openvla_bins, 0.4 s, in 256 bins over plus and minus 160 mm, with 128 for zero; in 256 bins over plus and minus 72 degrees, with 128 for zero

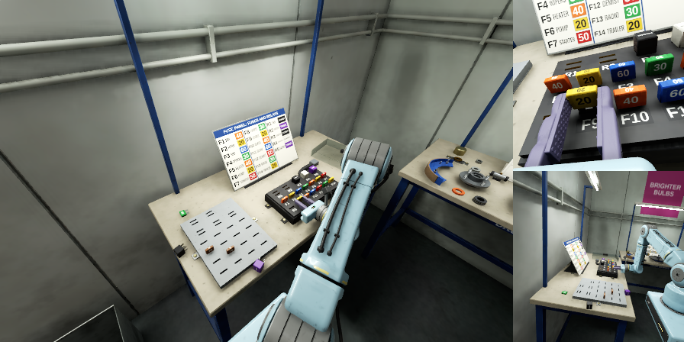R 191 114 900, -62 -43 66, 79 -38 48, 28. Base. Head -38 38. Camera 712, 0 -78 -62

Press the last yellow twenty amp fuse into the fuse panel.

128 137 135 127 128 127 0 128 128 128 128 128
